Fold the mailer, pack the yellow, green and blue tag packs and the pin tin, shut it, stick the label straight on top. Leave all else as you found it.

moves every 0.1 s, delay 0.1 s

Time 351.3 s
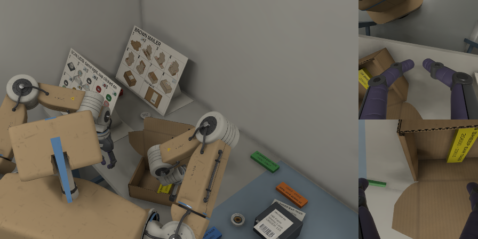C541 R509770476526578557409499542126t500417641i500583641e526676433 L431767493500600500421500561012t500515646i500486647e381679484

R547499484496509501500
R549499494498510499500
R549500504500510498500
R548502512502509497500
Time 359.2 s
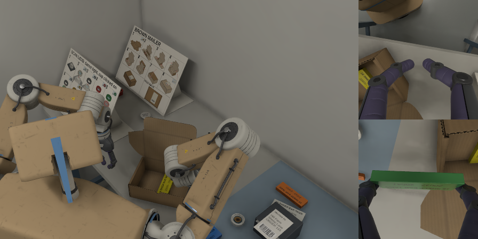C541 R517769471528579554411500545114t500433647i500564647e533675428 L432767493500600500421500561012t500515646i500486647e381679484

R455505526505492498500e461511525
R457505526505492498500e464515521
R457506527506493498500e465517519
R465504522505494499500e474515513
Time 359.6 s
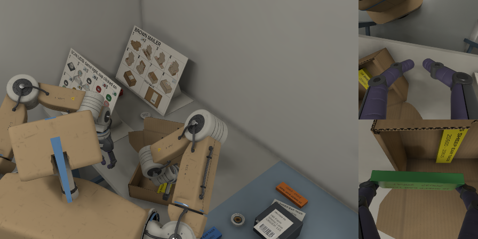C541 R497771483523575562406500535114t500433647i500564647e514678439 L431767493500600500421500561012t500515646i500486647e381679484

R475502514504495499500e483510508
R486500507e492506504
Re499503501
hold
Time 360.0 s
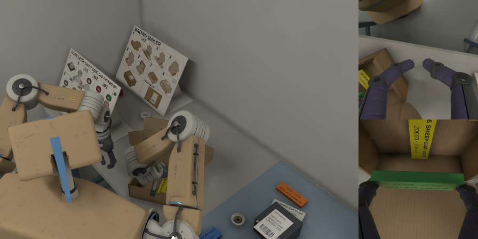C541 R486773490521571567404501529114t500433647i500564647e505682443 L431767493500600500421500561012t500515646i500486647e381679484

hold
hold
R500499499
R500501499
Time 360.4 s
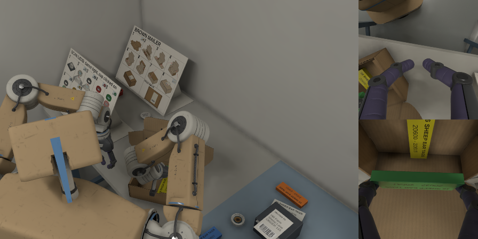C541 R486773491520571568404500528114t500433647i500564647e505682443 L431767493500600500421500561012t500515646i500486647e381679484

R500506500
R500513500
R501522501
R501528502
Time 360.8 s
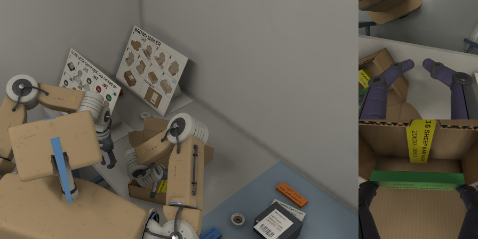C541 R486777491520571568404500528114t500433647i500564647e504685444 L431767493500600500421500561012t500515646i500486647e381679484

R501530502
R501526501501500501500
R500519500
R500511499
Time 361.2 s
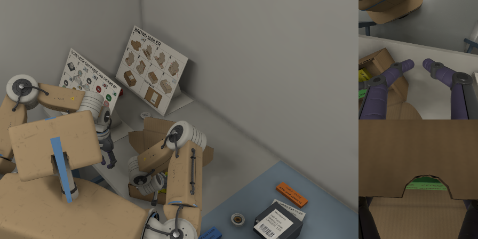C541 R486790493520571568404500529114t500433647i500564647e504696448 L431767493500600500421500561012t500515646i500486647e381679484

R500504498
hold
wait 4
R501499498
hold
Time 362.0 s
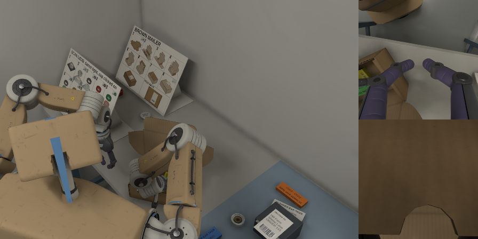C541 R486792493520571568404499528114t500433647i500564647e503699449 L431767493500600500421500561012t500515646i500486647e381679484

hold
Rt500516502i500472502
Rt500507501i500487502
Rt500499500i500501500
Rt500498500i500503500
Rt500496500i500505500
Rt500491499i500511499
Ri500509499
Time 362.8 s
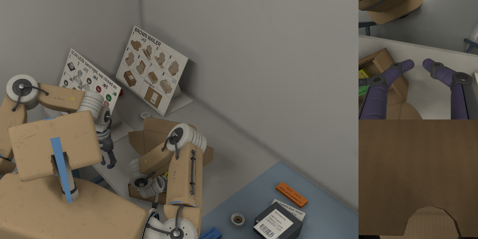C541 R486792492520571568404499528121t500430646i500567647e504699449 L431767493500600500421500561012t500515646i500486647e381679484

Rt500496499
hold
Rt500501500
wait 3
R500489499
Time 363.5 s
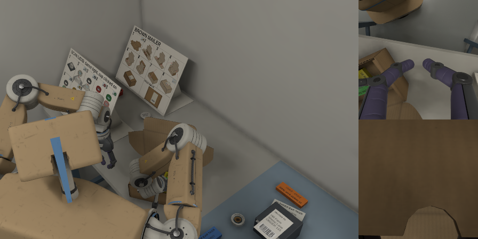C541 R486792492520571568404499528126t500423645i500576646e504699449 L431767493500600500421500561012t500515646i500486647e381679484

R500476499
R500464499
R500457498
R507459491497502502500
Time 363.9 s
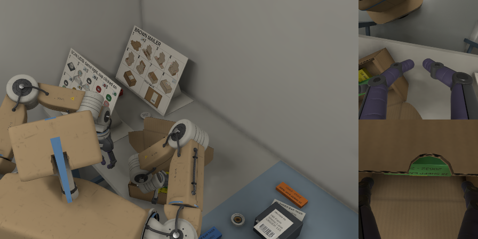C541 R487784492520571568404499528126t500423645i500576646e506692447 L431767493500600500421500561012t500515646i500486647e381679484

R518470481493506505500
R530482471489509508500
R537490464486511510500e552484473
R540493460485512511500
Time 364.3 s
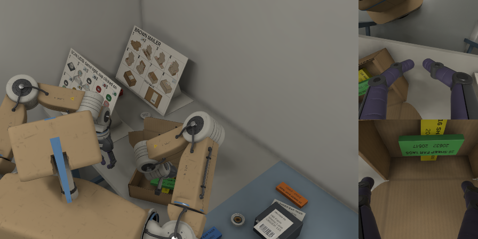C541 R494770485519578560407496536126t500423645i500576646e518680439 L431767493500600500421500561012t500515646i500486647e381679484

R540494460484512511500
R540496460484512511500
R538497460484513511500
R532501459484513510500
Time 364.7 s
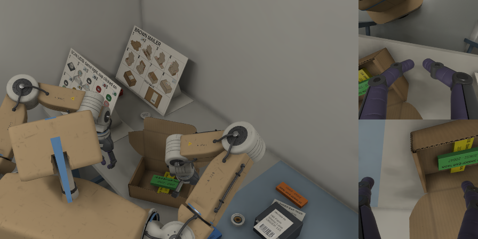C541 R511768468514591539416490553126t500423645i500576646e543677422 L432767493500600500421500561012t500515646i500486647e381679484

R525508458484513509500e528510469
R515516459484513508500e518512482
R506522460484513507500e512515493
R502522466486511505500
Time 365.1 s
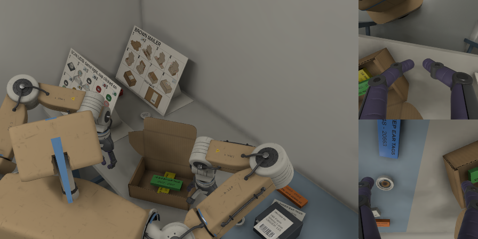C541 R522772450505599516428492569126t500423645i500576646e556681408 L432767493500600500421500561012t500515646i500486647e381679484

R500515476490507503500
R499508485494504501500
hold
hold
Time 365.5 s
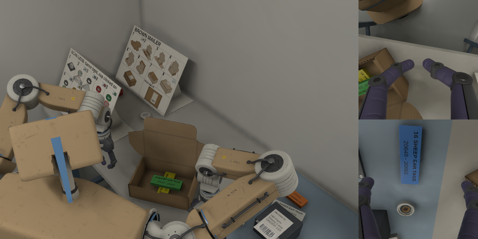C541 R522780438500600500437500578126t500423645i500576646e559686407 L432767493500600500421500561012t500515646i500486647e381679484

hold
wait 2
R498499500
hold
hold
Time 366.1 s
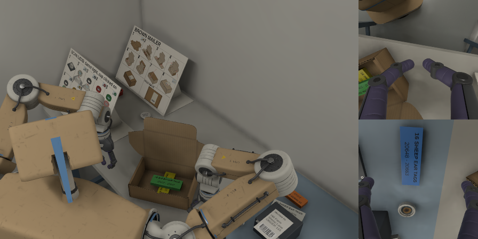C541 R522780438501600500438501578126t500423645i500576646e558686408 L432767493500600500421500561012t500515646i500486647e381679484

hold
R498502497t500509501i500491501
R498507493500501501500t500514501i500487501
R497514488t500513501
R497519485500501500500t500510500i500488500
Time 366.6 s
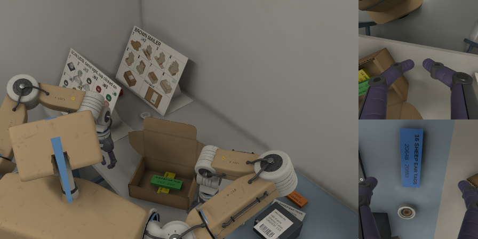C541 R522782437500600500438500578121t500431646i500569647e559687408 L432767493500600500421500561012t500515646i500486647e381679484

R498523487t500506500i500488500
R498524492t500505500i500488500
R498521496t500505500i500488500
R499515499t500506500i500488500e502518505
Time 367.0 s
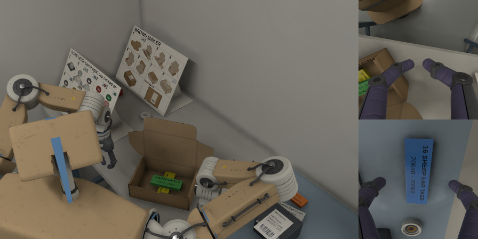C541 R521792432500600499439500579096t500442646i500554647e561694410 L432767493500600500421500561012t500515646i500486647e381679484

R499507500t500507500i500488500e502513502
Rt500508500i500488500
Rt500508500i500488500
Rt500508500i500488500
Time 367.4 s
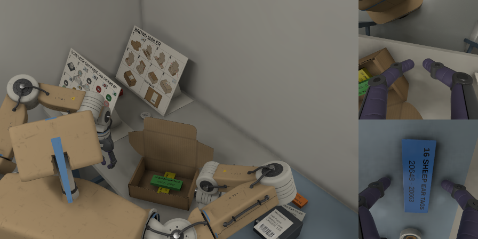C541 R521796433500600500439500579076t500450646i500542647e561699411 L432767493500600500421500561012t500515646i500486647e381679484

Rt500508500i500488500
Rt500508500i500488500
Rt500511500i500488500
Rt500512500i500495500
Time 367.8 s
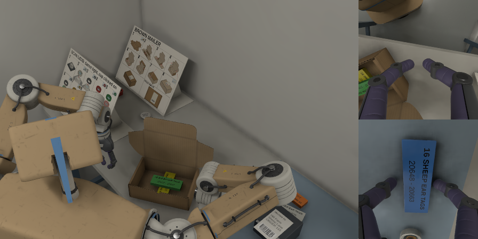C541 R521796432500600500439500579054t500460646i500530647e561699411 L432767493500600500421500561012t500515646i500486647e381679484

Rt500512500i500495500
Rt500503500i500498500
R499499499t500505498i500488497
Rt500510496i500479493
Rt500515495i500474490
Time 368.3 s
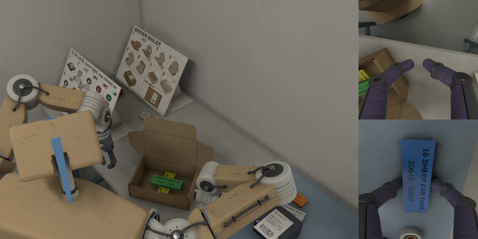C541 R521796432500600500439500579039t500469647i500525647e561699411 L432767493500600500421500561012t500515646i500486647e381679484

Ri500476491
Rt500517495i500476491
R499493501
R499486502
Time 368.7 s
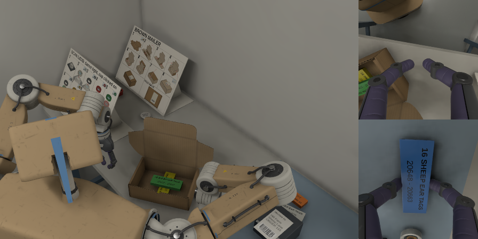C541 R521796432500600500439500579036t500469646i500522646e561699411 L432767493500600500421500561012t500515646i500486647e381679484

R498477505
R497469510500498500500
R492462517500494500500
R487458524500490500500
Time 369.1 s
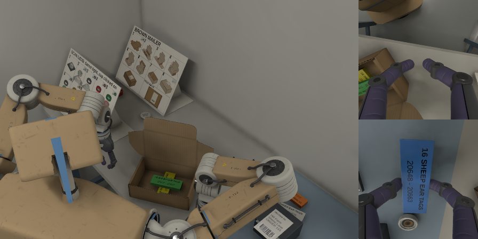C541 R520785436500600500437500577036t500469646i500522646e561694409 L432767493500600500421500561012t500515646i500486647e381679484

R482463532500487500500
R480472538500485500500e472479525
R478484545500483500500
R476492549500482500500
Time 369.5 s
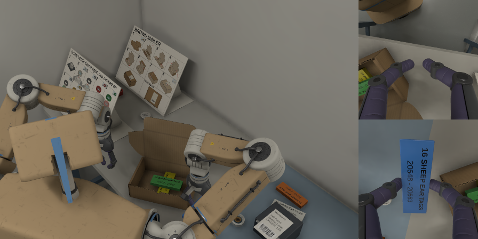C541 R513771451500600500422500563036t500469646i500522646e552683416 L432767493500600500421500561012t500515646i500486647e381679484

R475497551501483500500
R474498550501484500500
R472500545501486500500
R470502539502489500500
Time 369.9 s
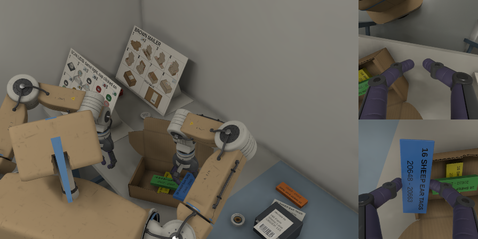C541 R502770473500600499409500541036t500469646i500522646e536682431 L432767493500600500421500561012t500515646i500486647e381679484

R468503534502492499500e456505523
R469503529501494499500
R475502522501496500500
R484502513501498500500
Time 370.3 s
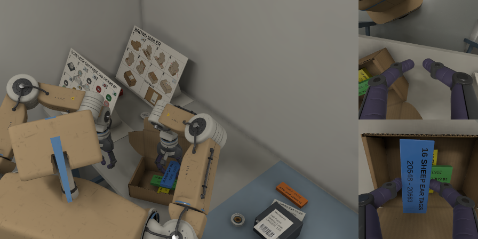C541 R489772488500600499405500530036t500470646i500522646e517684442 L431767493500600500421500561012t500515646i500486647e381679484

R493501506501499500500
hold
hold
R500499498501500500500
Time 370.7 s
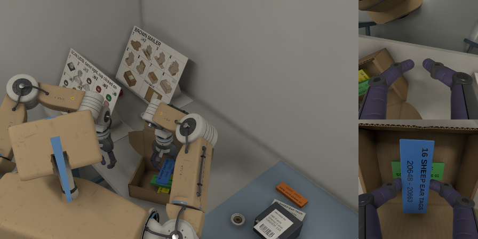C541 R486773491500600499404500529036t500469646i500522646e511686444 L431767493500600500421500561012t500515646i500486647e381679484

hold
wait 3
R501499498
hold
R501499498
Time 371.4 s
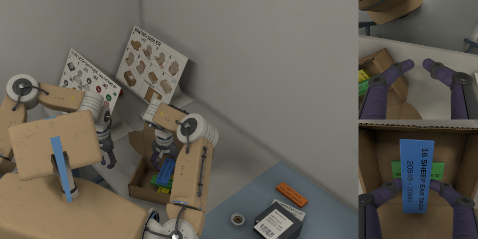C541 R486773491500600500404500529036t500469646i500522646e511686444 L431767493500600500421500561012t500515646i500486647e381679484

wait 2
R500498498
R500501498
R500505499
R499512500
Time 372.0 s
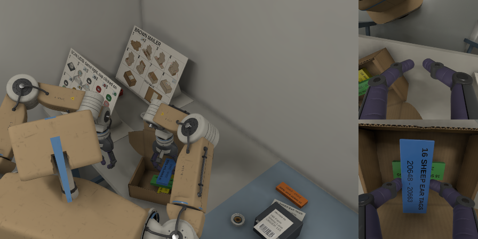C541 R486773490500600500404500529036t500469646i500522646e512686444 L431767493500600500421500561012t500515646i500486647e381679484

R498519501
R498523502
R498522501
R499518500
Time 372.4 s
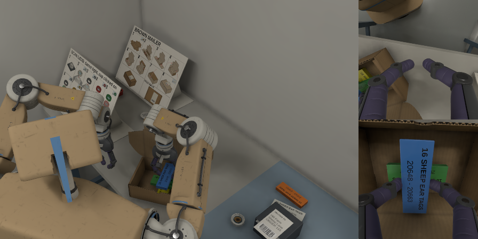C541 R486781492500600500404500529036t500469646i500522646e511691446 L431767493500600500421500561012t500515646i500486647e381679484

R500512499
R500506499
R500501499
hold
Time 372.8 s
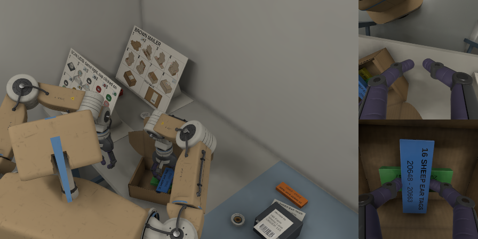C541 R486787492500600500404500529036t500469646i500522646e511695447 L431767493500600500421500561012t500515646i500486647e381679484

R500499498
hold
Rt500508498i500487496
Rt500501500i500499500
Rt500498500i500502500
Rt500496500i500504500
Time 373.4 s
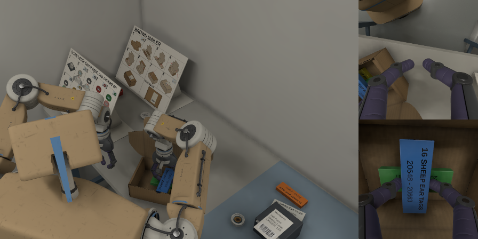C541 R486788492500600500404500529039t500468646i500523647e511696447 L431767493500600500421500561012t500515646i500486647e381679484

Rt500490500i500514500
Rt500477500i500527500
Rt500483500i500524500
Rt500491500i500515500
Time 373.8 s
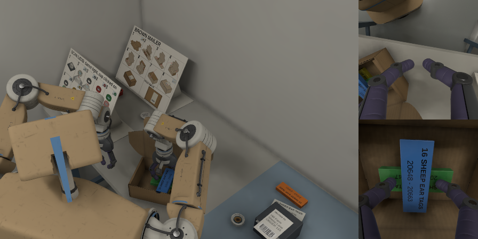C541 R486788492500600500404500529072t500452646i500541647e511696447 L431767493500600500421500561012t500515646i500486647e381679484

hold
Rt500501500
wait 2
R500492498
R500479497
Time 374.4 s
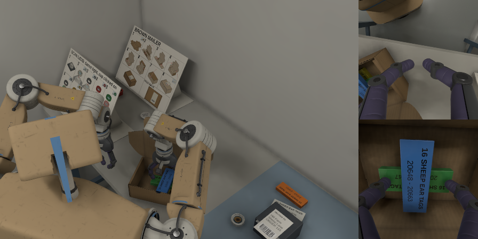C541 R486787492500600500404500529085t500449646i500550647e511696447 L431767493500600500421500561012t500515646i500486647e381679484

R502468494
R505463490500501500500e506476490
R516468484500503500500e517476486
R532479476499507500500
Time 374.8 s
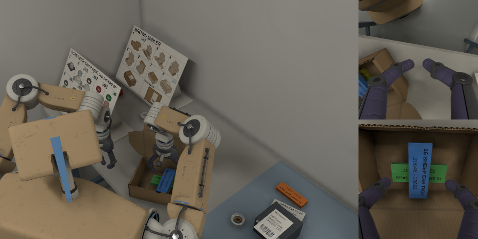C541 R487774489500600501405500530085t500449646i500550647e513688444 L431767493500600500421500561012t500515646i500486647e381679484

R544489471499509500500
R549493470499510500500
R551494470499510500500
R550495471499510500500
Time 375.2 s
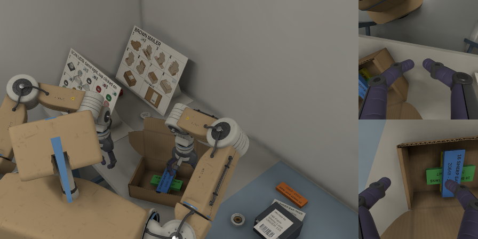C541 R506770478500600501409500542085t500449646i500550647e531682434 L432767493500600500421500561012t500515646i500486647e381679484

R551495474499510500500e535498470
R550495479499510500500e527498472
R551495485499510500500
R553495491499510499500
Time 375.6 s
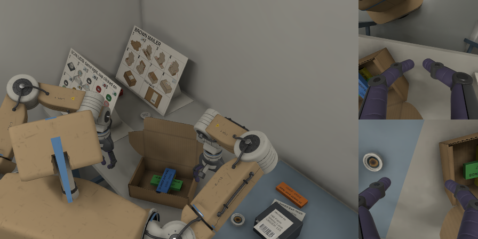C541 R529768467499600500417499556085t500449646i500550647e547681420 L432767493500600500421500561012t500515646i500486647e381679484

R554495497500510499500
R556495501500510499500
R556495504500510499500
R555495505500510499500
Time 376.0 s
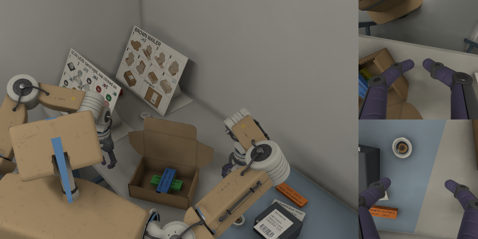C541 R553766467498600500426499567085t500449646i500550647e554683413 L432767493500600500421500561012t500515646i500486647e381679484

R547495506500508498500
R534496504500505498500
R519497503500503498500
hold
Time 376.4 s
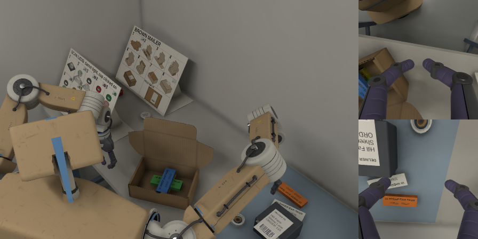C541 R572765469499600500434499575085t500449646i500550647e552686418 L432767493500600500421500561012t500515646i500486647e381679484

hold
R498498499
hold
hold
hold
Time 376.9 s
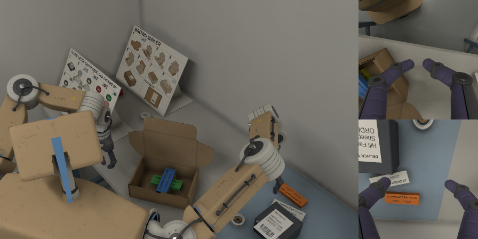C541 R573765469500600500434500575085t500449646i500550647e551686419 L432767493500600500421500561012t500515646i500486647e381679484

R497499500
R496499500
R497498499
hold
hold
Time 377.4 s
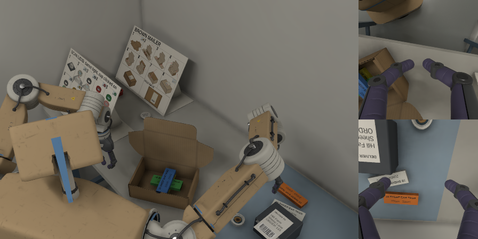C541 R572765469500600500434500575085t500449646i500550647e551686419 L432767493500600500421500561012t500515646i500486647e381679484

hold
B502502502
B507506505
B512511509
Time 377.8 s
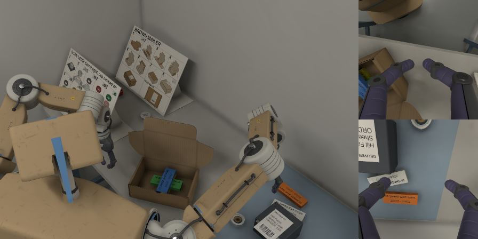C541 R571765470500600500434500575085t500449646i500550647e551686420 L431767494499600500421500561012t500515646i500486647e380679484

B517516514
B522520518
B526525521
B530529524
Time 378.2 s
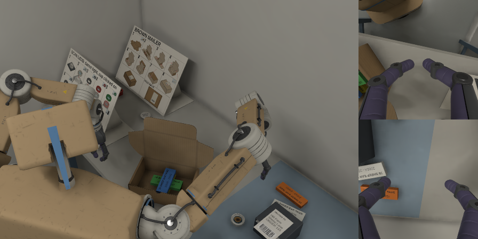C541 R563765487500600500430500572085t500449646i500550647e545686434 L421767504500600500418500557012t500515646i500486647e372679491

B533531527
B536535530
B539538532
B541539534
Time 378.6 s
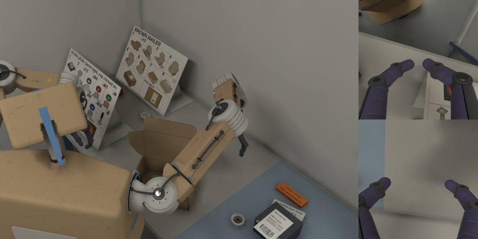C541 R545765516500600500425500566085t500449646i500550647e533686460 L403767521500600500414500550012t500515646i500486647e356679504

B542541535
B541540534
B542540534
B541539533
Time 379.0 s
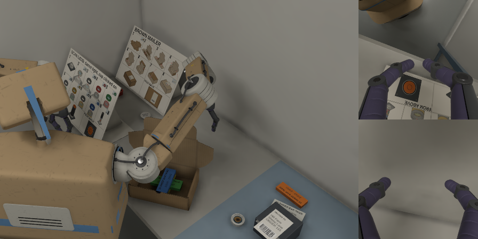C541 R520765550500600500418500557085t500449646i500550647e515686493 L378767541500600500409500541012t500515646i500486647e333679518

B540538532
B537536531
B534533529
B531530526
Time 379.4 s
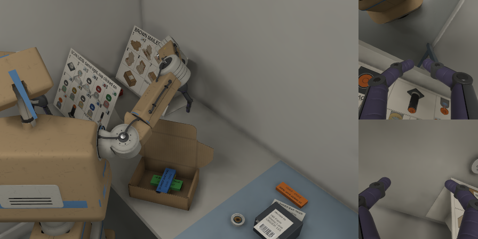C541 R494765579500600500413500549085t500449646i500550647e494686522 L354767556500600500405500532012t500515646i500486647e311679529

B527526522
B523522518
B519517515
B513512511
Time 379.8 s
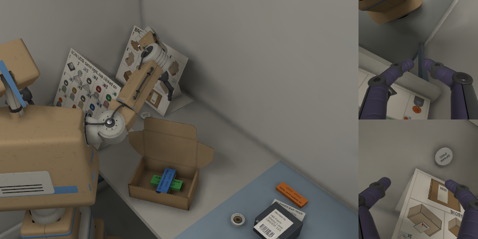C541 R475765597500600500410500544085t500449646i500550647e478686541 L337767565500600500403500526012t500515646i500486647e295679536

B508508506
hold
hold
hold
